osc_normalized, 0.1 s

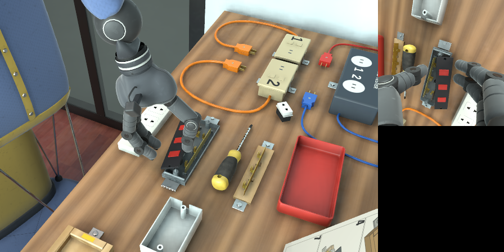R 505 158 67, 31 8 -95, -84 -45 -31, 52, tips 0 -38 176, 15 37 178, -15 37 178. Base. Camera 890 -241 660, -46 55 -70, 76 65 1

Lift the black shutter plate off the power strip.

[-0.001, 0.001, -0.003, 0.000, 0.000, 0.000, 0.34, 0.000, 0.010, -0.002, 0.000, -0.010, 0.000, 0.000, -0.010, 0.000, 0.000, 0.000, 0.000]
